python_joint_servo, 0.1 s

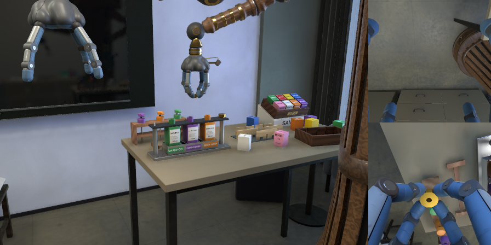R joints 69 70 -114 90 68 -67 -54, 616 -466 205, 0 0 -100, 12 99 0, 25, tips 0 -23 178, 22 0 178, 0 21 178, -23 0 178. L joints -50 57 86 104 -58 -100 48, 650 265 360, 0 0 -100, 13 -99 0, 195, tips 0 110 179, 110 0 179, 0 -110 179, -110 0 179. Torso joints 653. Base. Camera -4 834 418, 45 -86 -24, -89 -46 0
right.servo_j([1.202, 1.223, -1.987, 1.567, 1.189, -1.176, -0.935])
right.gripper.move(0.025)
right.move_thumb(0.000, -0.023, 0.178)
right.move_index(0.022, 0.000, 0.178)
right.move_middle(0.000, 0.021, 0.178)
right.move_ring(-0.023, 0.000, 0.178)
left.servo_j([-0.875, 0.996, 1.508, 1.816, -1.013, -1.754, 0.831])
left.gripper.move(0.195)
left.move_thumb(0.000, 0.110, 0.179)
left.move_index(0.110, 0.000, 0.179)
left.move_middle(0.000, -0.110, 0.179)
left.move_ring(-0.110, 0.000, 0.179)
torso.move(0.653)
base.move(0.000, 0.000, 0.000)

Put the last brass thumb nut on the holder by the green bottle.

right.servo_j([1.131, 1.253, -2.028, 1.623, 1.193, -1.153, -1.179])
right.gripper.move(0.010)
right.move_thumb(0.000, -0.010, 0.171)
right.move_index(0.003, -0.001, 0.167)
right.move_middle(0.001, 0.003, 0.168)
right.move_ring(-0.005, 0.001, 0.168)
